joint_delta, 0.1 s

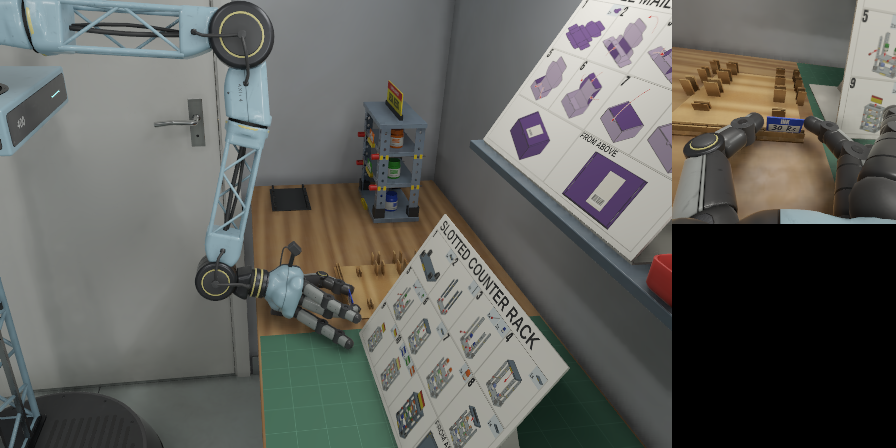R joints -2 86 -13 108 0 -90 99, 759 -108 832, 97 -4 -25, -2 -100 7, 54, tips 0 -40 176, 30 124 157, 0 38 178, -30 122 160. Torso joints 715. Base. Camera 568 -1069 1509, 15 88 -45, 99 -15 3

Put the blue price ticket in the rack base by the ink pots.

R500500500501500500500495t500504500i500500501m500497500r500503497 B500500500
